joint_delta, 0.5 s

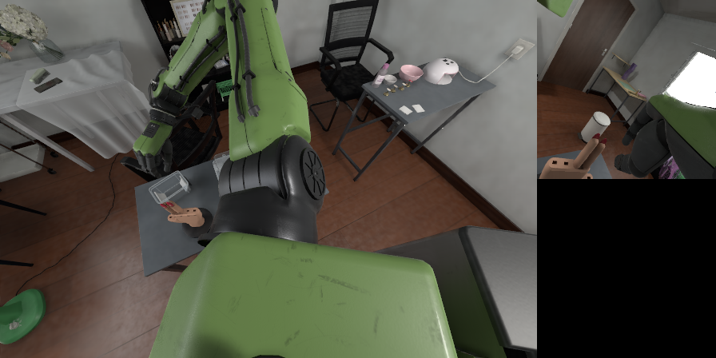R joints -37 109 102 50 61, 408 -296 1040, 9 36 -93, 22 90 37, 8, tips 15 31 125, 15 63 126, 7 44 75, -10 40 66. Torso joints 748. Base. Head -82 60. Camera 60 -66 1486, 7 -49 -87, -99 -14 0

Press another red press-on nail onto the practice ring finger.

R434369324601543499t500500500i500500500m500500500r500500500 B500500500 E501500
